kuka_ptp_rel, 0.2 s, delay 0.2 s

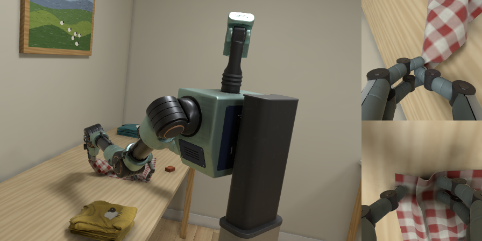R joints 45 -13 47 -10 -93 -36, 629 -108 17, 1 0 -100, 71 70 1, 42, tips 0 -30 145, 12 28 146, -12 29 146. L joints 41 -7 59 15 -57 -15, 771 95 105, 65 -33 -68, -70 11 -71, 0, tips 0 -1 141, 12 -5 146, -12 3 142. Torso joints 711. Base. Camera -661 855 646, 72 -66 -19, -65 -75 12

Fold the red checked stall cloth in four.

R: PTP_REL {A1 0.16, A2 -0.01, A3 -0.26, A4 0.01, A5 0.15, A6 0.05}
R: GRIP(0.0)
R: SET_thumb({thumb_x 0.0, thumb_y 11.4, thumb_z -4.7})
R: SET_index({index_x 0.0, index_y -10.0, index_z -2.3})
R: SET_middle({middle_x 0.0, middle_y -10.1, middle_z -3.1})
L: PTP_REL {A1 -0.16, A2 -0.02, A3 0.35, A4 -0.04, A5 -0.14, A6 0.03}
